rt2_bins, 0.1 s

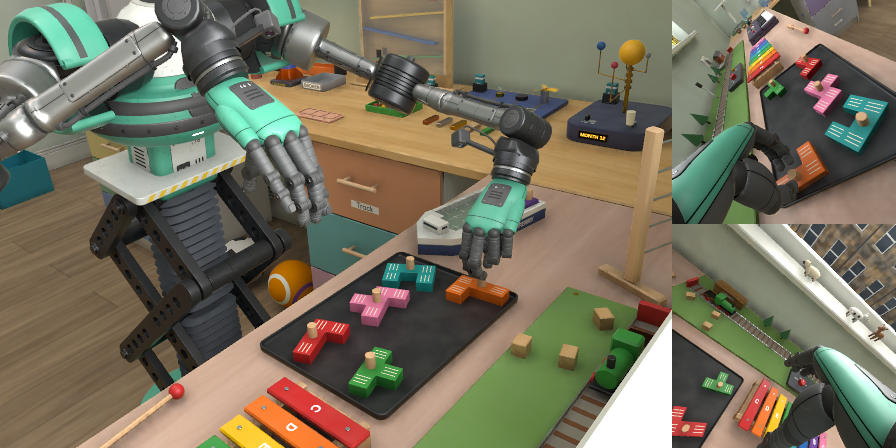R 525 -208 290, 0 0 -100, 100 0 0, 96, tips 15 -12 123, 21 106 124, 4 106 125, -13 107 122, -28 104 102. L 599 119 57, 1 0 -100, -6 100 0, 18, tips 15 -30 124, 24 -63 125, 6 -63 125, -10 -40 66, -21 -39 59. Base. Camera 1032 -653 591, -62 64 -46, 75 66 -8

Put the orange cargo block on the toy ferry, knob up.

0 128 128 128 128 128 128 0 128 128 128 128 128 128 128 128 128 128 128 128 128 128 128 128 128 124 128 128 128 223 128 128 128 128 129 128 128 129 128 128 128 128 128 128 128 128 128 128
